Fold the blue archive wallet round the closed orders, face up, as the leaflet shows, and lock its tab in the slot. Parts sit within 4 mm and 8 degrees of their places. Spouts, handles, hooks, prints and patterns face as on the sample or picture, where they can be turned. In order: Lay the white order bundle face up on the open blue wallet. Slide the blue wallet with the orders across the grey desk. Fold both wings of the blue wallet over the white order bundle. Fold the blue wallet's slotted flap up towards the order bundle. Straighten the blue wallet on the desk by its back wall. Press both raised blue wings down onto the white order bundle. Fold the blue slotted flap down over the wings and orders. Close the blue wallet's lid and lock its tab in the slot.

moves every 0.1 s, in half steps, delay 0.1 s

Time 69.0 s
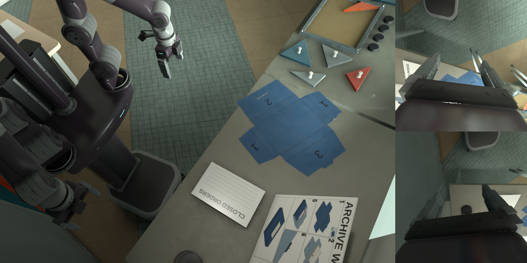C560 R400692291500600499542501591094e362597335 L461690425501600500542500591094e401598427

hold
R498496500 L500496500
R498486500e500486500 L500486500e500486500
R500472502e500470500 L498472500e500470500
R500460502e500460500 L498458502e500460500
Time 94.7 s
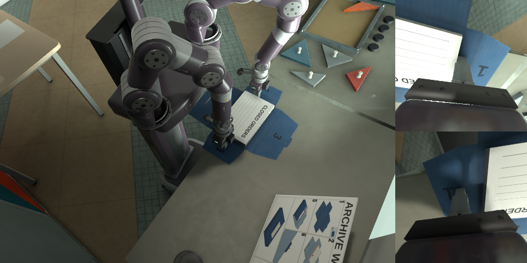C560 R505761372500600500556500583000e495635371 L548761436500600500556500583000e562636434

hold
R498500500500500500500 L498500500
R498502500
R496504500 L496502502
R494504501500498500500 L489504505500498500500
R492504503 L485504508500496500500
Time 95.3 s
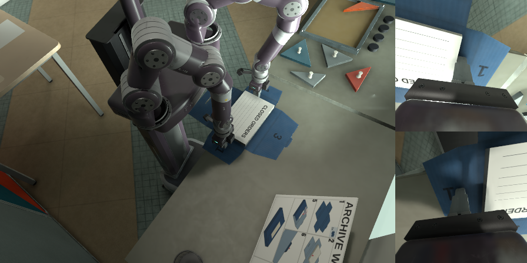C560 R505761372500600500556500583000e495635371 L548761436501600500556500583000e562636434

R489504505500496500500 L481504510
R489506505 L483506510500498500500
L487504507
R492504501
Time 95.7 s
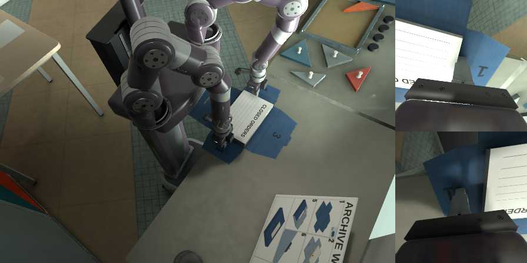C560 R504761373501600500554500584000e494635371 L546761438501600500554500584000e562636436

hold
L494506501
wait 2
R496478502
R498458504500500502514
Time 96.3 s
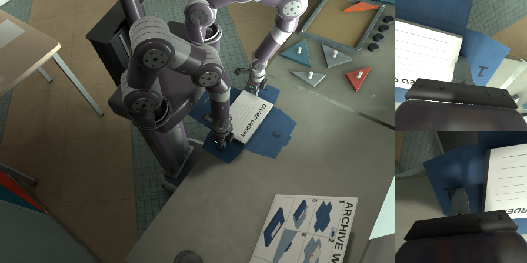C560 R504758373500600500554500584000e494633372 L546761438501600500554500584000e562636436

R516456522500506500500
R532466540500510502530
R546478558500510502500
R552490569500506500534
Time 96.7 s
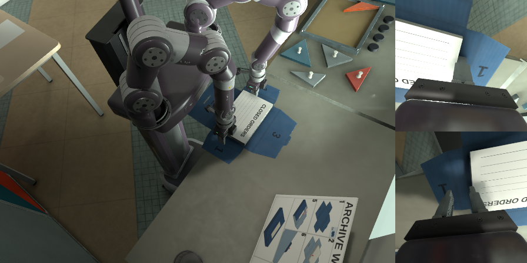C560 R510752381499600500559500581039e502625379 L545761438501600500554500584000e562636436

R555496577
R553500577502500500524
R541504563502500500500
R532504550
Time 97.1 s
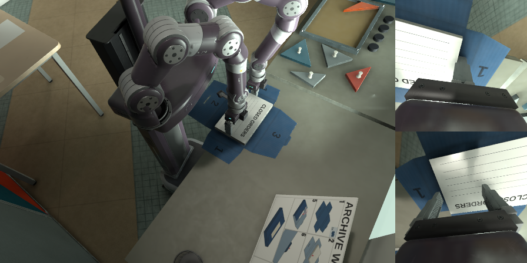C560 R521752396499600500560501580093e508627390 L545761438501600499554500584000e562636436

R528504539
R519504526
R510506515
R509506513500500498500
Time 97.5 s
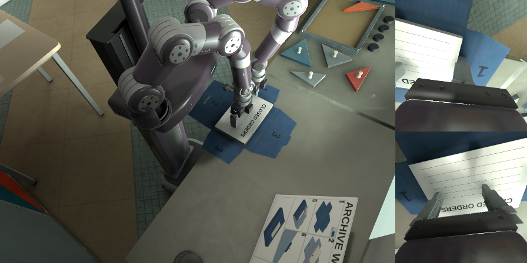C560 R526754403499600500560500580093e508629393 L545761438501600499554500584000e562636436

R505504511
R503502508
hold
hold
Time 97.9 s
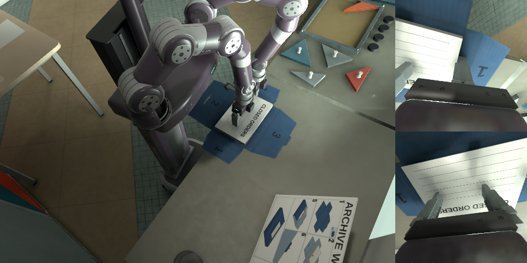C560 R527755404500600500560500580093e508631394 L545761438501600499554500584000e562636436

Re538486517
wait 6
R498500500
R498504500
R498506500
R498506500
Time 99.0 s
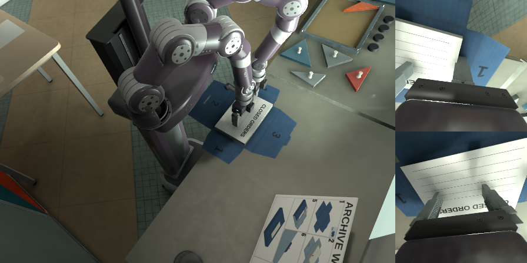C560 R527755404500600500560500580093e508631394 L545761438501600499554500584000e562636436

R498506502
R498506502
R496506500
hold
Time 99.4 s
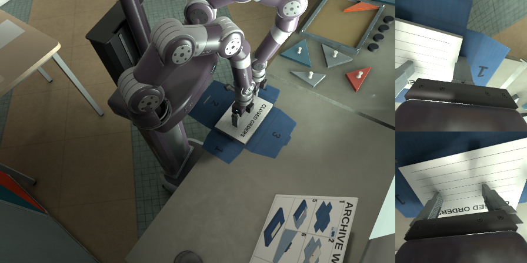C560 R527756404500600500560500580093e508632394 L545761438501600500554500584000e562636436

R494504499
R490504499
R486506500500498502500
R482506500
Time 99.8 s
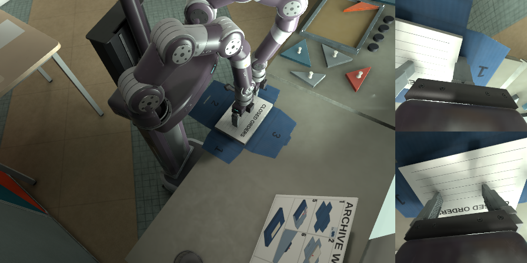C560 R527756404500600500560500580093e508632395 L545761438501600500554500584000e562636436

R482506498500496502500
hold
R488506499
hold
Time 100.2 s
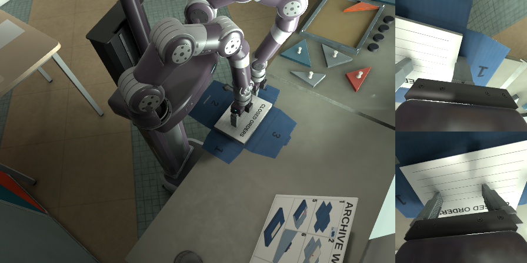C560 R526756404500600500558500581093e508631395 L545761438501600499554500584000e562636436

hold
hold
R490506497
R489506495
R485506494500498502500
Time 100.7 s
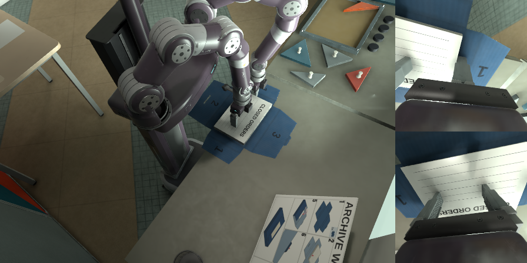C560 R525756404500600500558500581093e508631395 L545761438501600499554500584000e562636436

R483506492
hold
hold
hold
R488500497 L496496504
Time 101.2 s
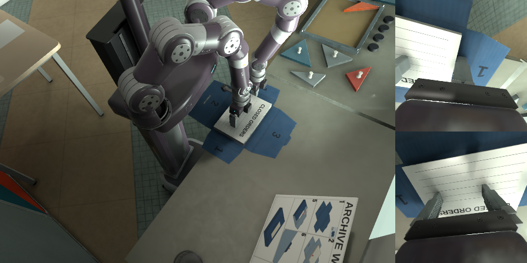C560 R525756404500600500557500582093e507631395 L545761438501600499554500584000e562636436

R488492497 L498486504
R494482497 L500476504
R493474493498500502500 L500470504
R480470465490508515500 L506470503498502502500
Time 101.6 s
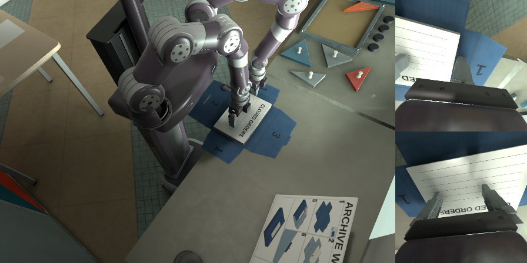C560 R523753403499600499558501582093e507628394 L545757439501600500554500584000e562632437

R463470435485516528500 L510472501495504505500
R452474410484522536500 L513476495491506509500
R442480394487522541500 L515480492489508511500
R438488394504518535500 L516482488484514512500
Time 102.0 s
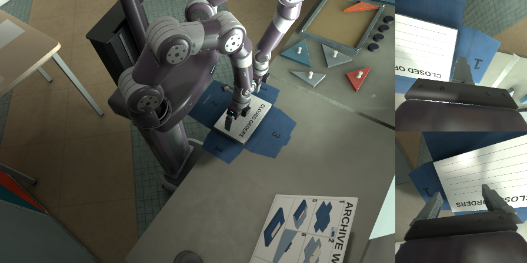C560 R516748389478597492565521573093e511624385 L548752439496600495557507582000e562626441

R439494404519516524500 L516484484480518516500
R447498423527512513500 L514488484480516516500
R457498441527508507500 L512492485482514514500
R460500449526506503500 L512494487484512512500
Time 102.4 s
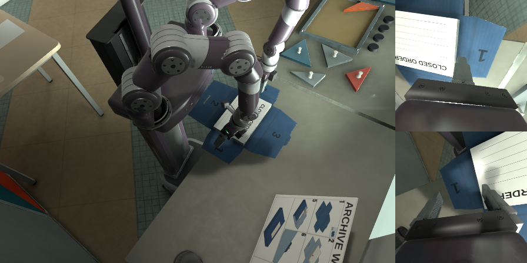C560 R503746369463592511569519570093e514625363 L552749435482597482565525572000e569624446

R456502445525508493500 L516496488484508512500
R447504437524510481500 L520498486484504514500
R439506434526510467500 L522500486484502514500
R435510438525510455500 L521504488486502514500
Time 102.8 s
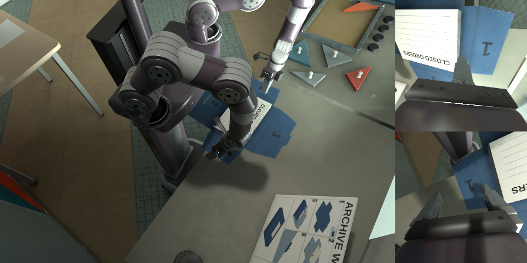C560 R495747358473592529574500568093e502625340 L556749433473592473565538566000e570627449

R434512446524512450500e350518406 L521506490488500513500e503520506
R435512452520512448500e356528409 L523508493489500511500e502514504
R446510461518512454500e375532417 L521510494489500509500e502518504
R457508469512510463500e399532432 L517508496491500507500e501518506
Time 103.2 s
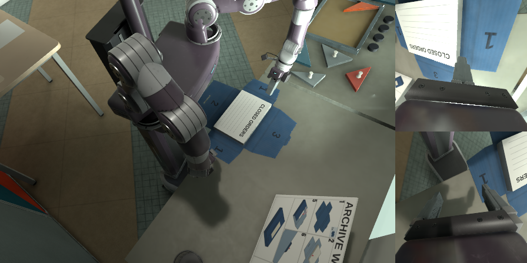C560 R481749347510588547572461558093e471630320 L561750431465587465561549562000e571633451

R472504481507506479500e437522454 L510506497
R487502490501502492500e477510477 L504502500498500502500
hold
hold
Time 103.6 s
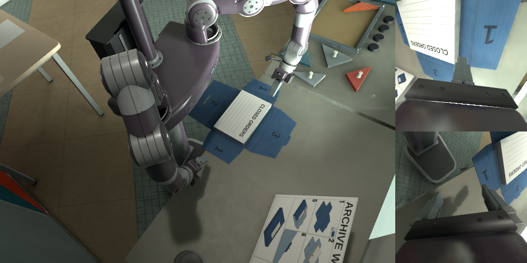C560 R477750343524583550567448553093e463633313 L563751430462585463560553560000e571635452

R498500502500500500500
hold
hold
B497505505
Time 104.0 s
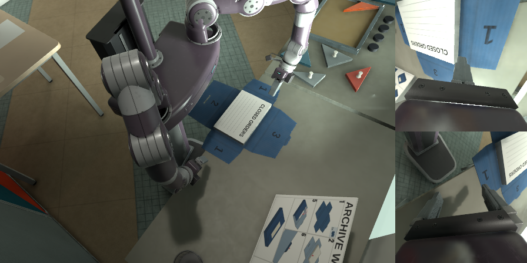C560 R477750343524583550567448553093e463633313 L563752431462585463560553560000e571635452

B490516517
B481530530
L499500512 B474539539
R498494518 B473542541
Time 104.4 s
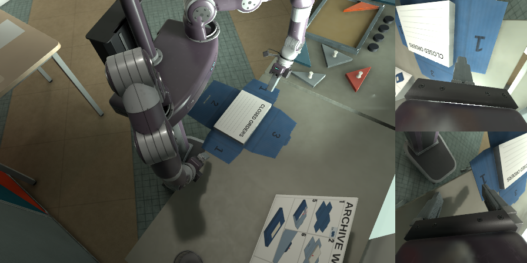C560 R480751353521583552564448557093e468633327 L561751446464585461556553564000e566635474

B476538538
B482528528
B491513514
hold
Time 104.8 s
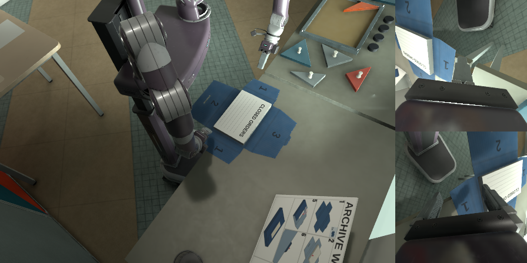C560 R482750377516584553558449564093e474633343 L554752476469584456549554569000e559635496

hold
hold
hold
hold
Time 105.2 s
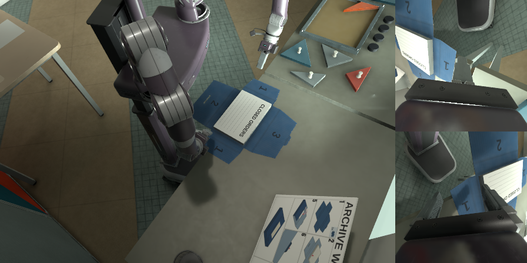C560 R483751373516583554558448563093e474633342 L554751473468585457549553569000e559635496

hold
hold
hold
hold
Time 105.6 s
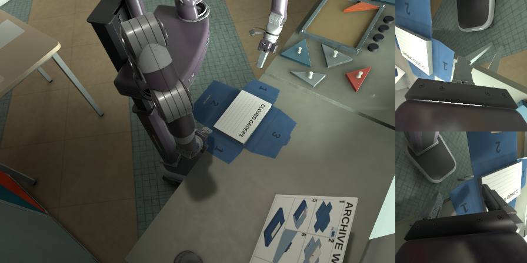C560 R483750375516583553558449563093e474633342 L554752474469585457549553569000e559635496

R503512506 L491518491
R506524515e516526498 L482540482e501518494
R510534521e523536497 L477556475e503522490
R514538522500502500500 L475562469
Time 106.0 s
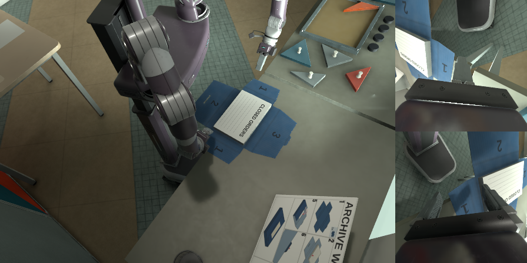C560 R484754376516583553558448563093e477638342 L552757471469585457549553569000e560642494

R514534518e523536507 L477554469e500536486
R512524516e522526501 L479538473500500498500
R509506509e518508500 L488512480
R507490505e514490502 L495492487
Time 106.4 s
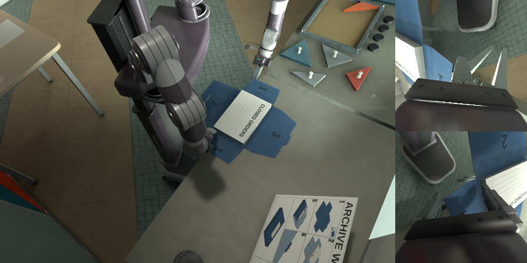C560 R487761380516583554559448562093e482643343 L548768465469585457549553569000e560650489

R506478503e510478501 L499478494e503490494
R501472506 L496472496
R501468506 L496468496
R503464506 L495464495
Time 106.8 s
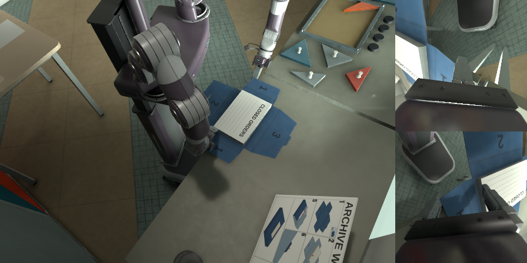C560 R489756381516583553559449563094e483638344 L548763464469585457550553569000e561644488

R505462511 L491462491
R509460513 L489460487
R510460517 L486460484
R514460522 L482460480
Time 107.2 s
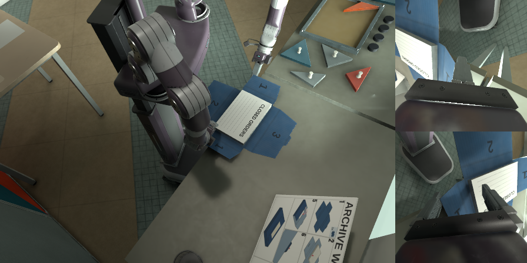C560 R490748383516583553559449563094e485630348 L546755461469585457550552569000e561636486

R517462526e523464523 L479460475e497480488
R519464530e529468524 L477462471e497482490
R520466533 L475466469
R522472533 L474470467
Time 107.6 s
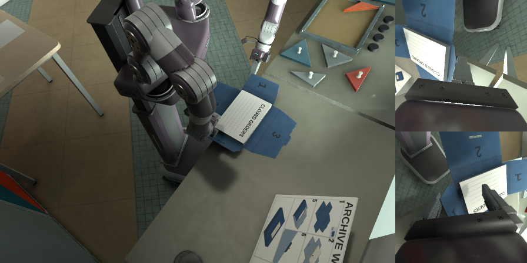C560 R494740388516583553559449563094e490622354 L542747456469585457549553569000e560628480

R524480535 L470478466
R526484537 L468484466
R526490539 L468490464
R526496539 L468496462
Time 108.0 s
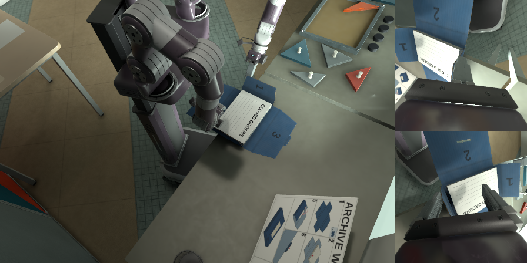C560 R500736396516583553559449563093e495619365 L536743448469585457550553569000e559625472

R526502539 L470502460
R528506539 L468506462
R526514537e528516538 L470512462
R520524533 L474520463
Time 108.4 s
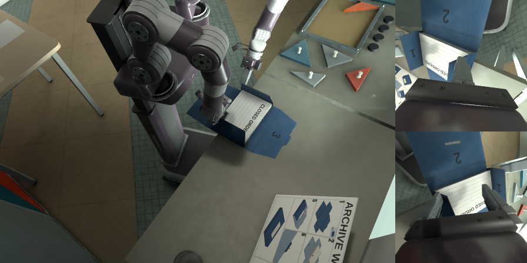C560 R507738406516583553559449563093e499620374 L529745439469585457550553569000e558627462

R517536528498500500500 L479526459
R512544521494500503500 L483526460
R511534513491498505500e525526527 L489526471
R512516503491498505500 L494526483
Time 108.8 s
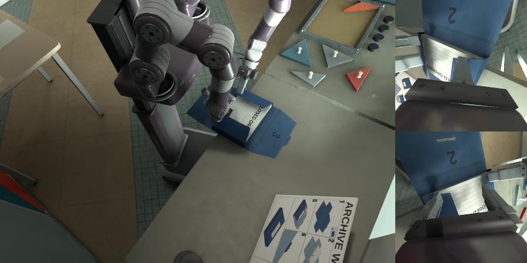C560 R510745410514585551559452564093e504627381 L526750432469585457550553569000e556634452

R523502491489498505500 L497520494
R535498480489496505500 L498510500
R548498469487496505500
R557500460487498505500
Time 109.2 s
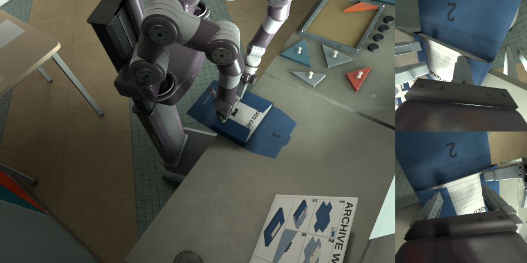C560 R516746407509589544560459569093e509625382 L526753430469585457550553569000e556637451

R561502457485498506500
R563504457483496506500
R561508463481496508500
R554510470479496512500
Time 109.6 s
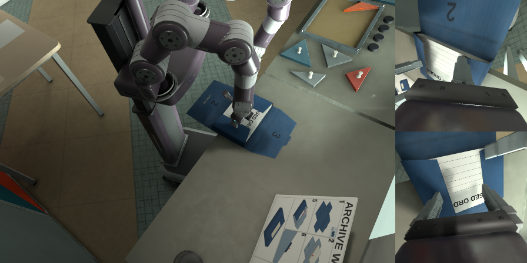C560 R531747397503595532560473575093e519624380 L526753430469585457550553569000e556637452

R547512475476496513500
R539512480477496511500
R525508489485498506500
L498500500
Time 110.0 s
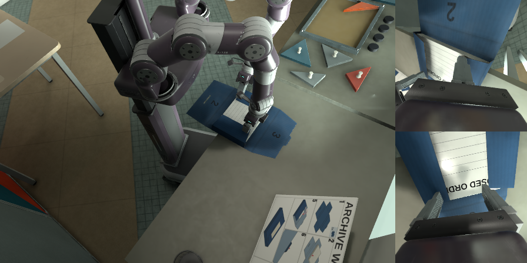C560 R539750393493598518560490579093e529625384 L526753431469585457549553569000e556637452

R502498498498500498500
hold
hold
hold
